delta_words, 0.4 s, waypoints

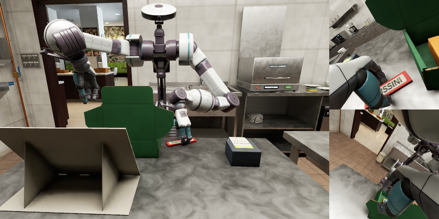R -338 161 776, 0 100 -1, 5 1 100, 32, tips 21 32 153, 30 84 154, 5 84 154. L 89 432 913, 0 100 0, -32 0 95, 37, tips 21 -26 153, 29 -83 155, 6 -84 154. Base. Camera 453, 0 27 96, 100 1 0

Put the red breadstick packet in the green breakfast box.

R right 0 open 1t500500500i500499500 L up 20 near 1 tipaway 0 close 17t501484497i500508498m500505499 B500500500
